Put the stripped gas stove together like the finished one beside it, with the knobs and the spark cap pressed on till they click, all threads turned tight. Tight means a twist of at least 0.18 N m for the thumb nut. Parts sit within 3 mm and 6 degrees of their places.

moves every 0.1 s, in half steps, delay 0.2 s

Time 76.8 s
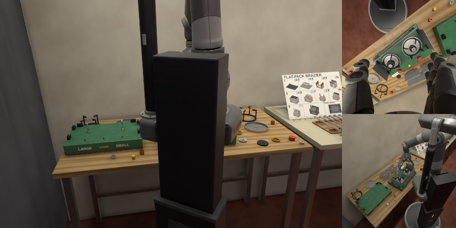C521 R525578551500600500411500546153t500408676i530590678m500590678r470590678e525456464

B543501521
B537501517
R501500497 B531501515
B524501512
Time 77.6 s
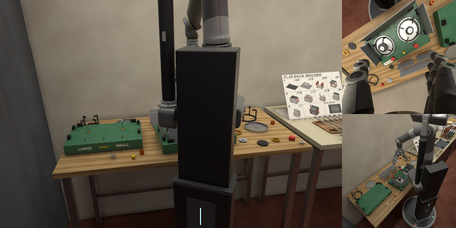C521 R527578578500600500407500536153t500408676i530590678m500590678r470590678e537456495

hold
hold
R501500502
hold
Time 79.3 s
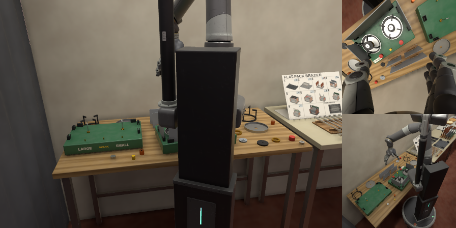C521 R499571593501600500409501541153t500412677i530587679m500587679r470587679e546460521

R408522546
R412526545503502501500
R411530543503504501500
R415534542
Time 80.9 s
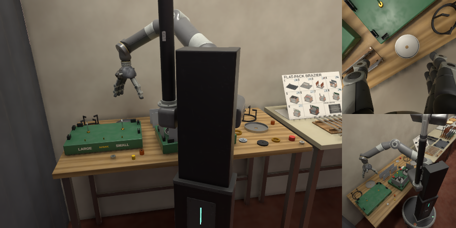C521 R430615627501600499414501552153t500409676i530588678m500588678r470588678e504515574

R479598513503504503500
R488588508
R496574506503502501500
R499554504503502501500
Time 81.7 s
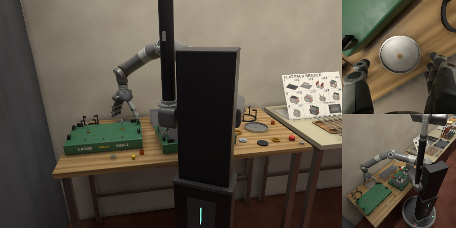C521 R424647631500600500417500556153t500409676i530588678m500588678r470588678e495537576

hold
R500502500
R494510500
R491520499
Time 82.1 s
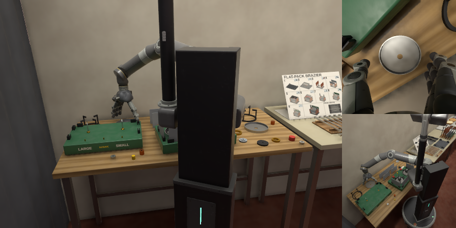C521 R424648631500600500417500556153t500409676i530588678m500588678r470588678e495537576

R493524498
R499526498
R500524500
R500524500
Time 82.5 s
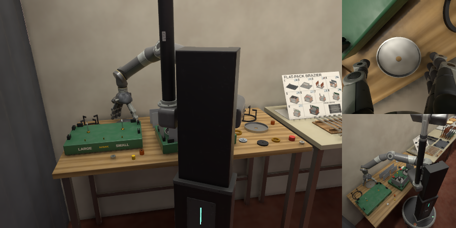C521 R423652631500600500417500556153t500409676i530588678m500588678r470588678e494541576

R500520500
R500514500
R500508500
hold
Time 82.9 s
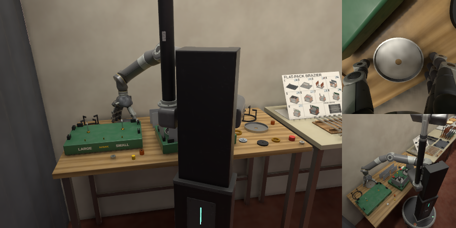C521 R423657631500600500417500556153t500409676i530588678m500588678r470588678e493544576

hold
hold
R501500497t500505500i500496500m500496500r500496500
hold
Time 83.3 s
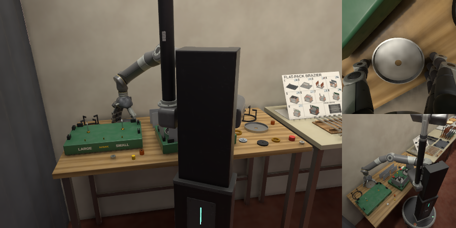C521 R423658631500600500417500556153t500409676i530588678m500588678r470588678e492545576

Rt500505500i500496500m500496500r500496500
R500498500t500504499i500496499m500496499r500496499
Rt500503500
Rt500503500i500496500m500496500r500496500
Rt500503500i500495500m500495500r500495500
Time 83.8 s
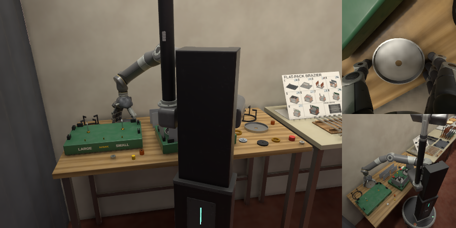C521 R423658631500600500417500556144t500415676i530583679m500583679r470583679e493545576

Rt500503500i500495500m500495500r500495500
Rt500498500i500495500m500499500r500495500
Ri500495500m500501500r500495500
Ri500495500r500495500
Ri500495500r500495500
Ri500495500r500495500
Ri500495500r500495500
Ri500495500r500499500
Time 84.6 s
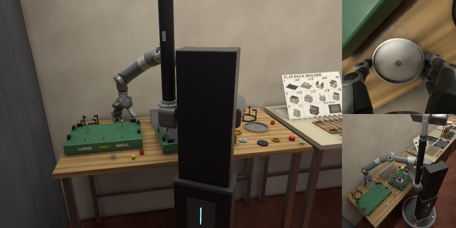C521 R423658631500600500417500556141t500415676i530571678m500579678r470571678e493545576

Rt500507501i500499500m500498501r500499500
Rt500514503i500497501m500494502r500496501
Rt500520503i500494501m500491502r500493501
R500496500t500519503i500490501m500492501r500490501
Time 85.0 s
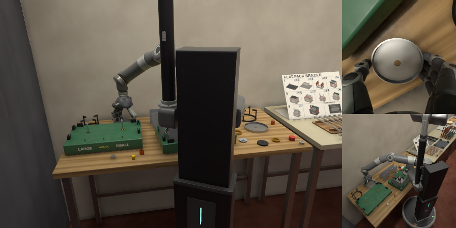C521 R423658631500600500417500556140t500416676i530569678m500579678r470569678e493545576

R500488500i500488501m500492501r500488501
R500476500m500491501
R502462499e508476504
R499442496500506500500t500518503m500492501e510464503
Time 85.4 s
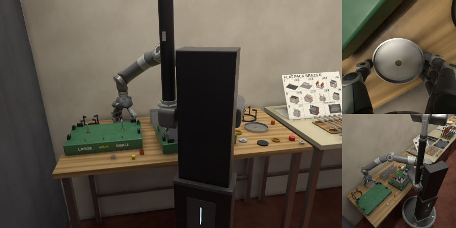C521 R423657631500600500417500556135t500419676i530570678m500577679r470570678e493544576

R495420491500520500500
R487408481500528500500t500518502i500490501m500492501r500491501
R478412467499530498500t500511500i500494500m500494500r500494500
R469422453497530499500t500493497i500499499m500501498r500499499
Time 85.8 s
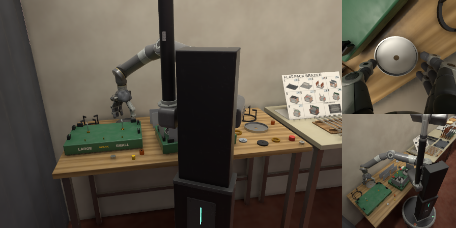C521 R422645630500600500421499562116t500431678i530561679m500570679r470561679e495535576

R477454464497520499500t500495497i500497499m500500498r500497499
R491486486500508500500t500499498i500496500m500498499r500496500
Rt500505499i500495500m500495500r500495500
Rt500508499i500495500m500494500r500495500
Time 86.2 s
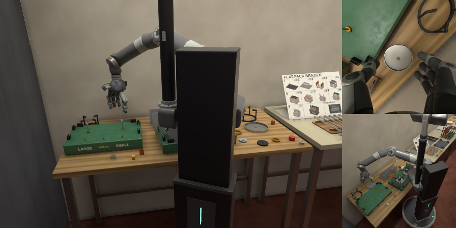C521 R416628622500600500436500577112t500432677i530556678m500567678r470556678e493523571

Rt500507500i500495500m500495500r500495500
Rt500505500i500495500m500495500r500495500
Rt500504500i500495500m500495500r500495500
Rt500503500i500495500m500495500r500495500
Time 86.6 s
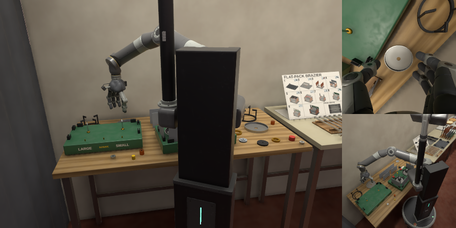C521 R416629622500600500436500577099t500439676i530551678m500561678r470551678e493523571

Rt500498500i500511500m500499500r500510500
R508496506500498500500t500489500i500520500m500509500r500520500
R515496514500494500500t500480500i500528500m500519500r500528500
R522510520500490500500t500477500i500526499m500525500r500526499
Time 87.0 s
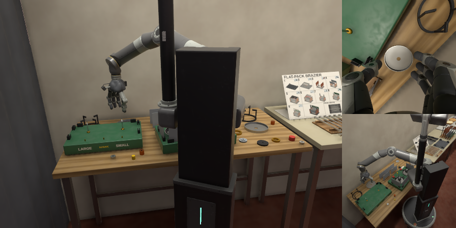C521 R417629622500600500436500577092t500441676i530551679m500557678r470551679e494523571

R527528523500488500500t500477500i500520500m500523500r500520500
R524542519500486500500i500513500m500515500r500513500
R516548516500486500500t500491500i500509500r500509500
R510552509500488500500t500495499
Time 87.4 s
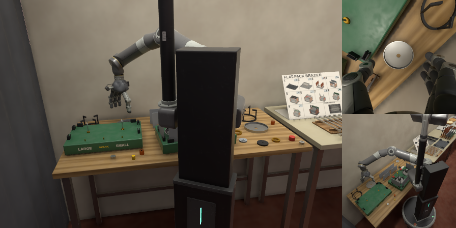C521 R422633627500600500430500571146t500416677i530582679m500585678r470582679e496526574

R506554506500488500500
R505546502500488500500
R503534501502492499500
R500518500502496499500
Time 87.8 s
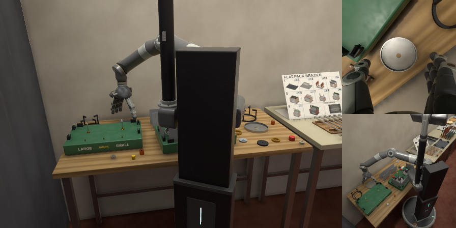C521 R424644629500600499423500564153t500410676i530588678m500589678r470588678e495534576

hold
hold
hold
hold
